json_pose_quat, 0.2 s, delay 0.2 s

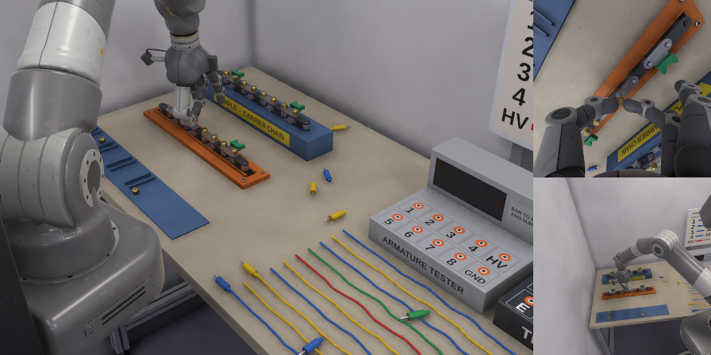R 636 323 864, 6 3 -100, 92 38 7, 6, tips 0 -18 158, 30 95 176, 0 12 161, -30 95 176. Camera -289 -621 1557, 65 52 -55, 61 -79 -3
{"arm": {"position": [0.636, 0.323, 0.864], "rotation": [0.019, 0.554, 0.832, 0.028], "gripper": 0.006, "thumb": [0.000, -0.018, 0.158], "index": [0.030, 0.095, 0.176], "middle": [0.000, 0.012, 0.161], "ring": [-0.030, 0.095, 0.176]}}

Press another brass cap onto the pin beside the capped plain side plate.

{"arm": {"position": [0.636, 0.323, 0.853], "gripper": 0.000, "thumb": [0.000, 0.001, 0.147], "index": [0.030, 0.096, 0.175], "middle": [0.000, -0.016, 0.142], "ring": [-0.030, 0.096, 0.176]}}
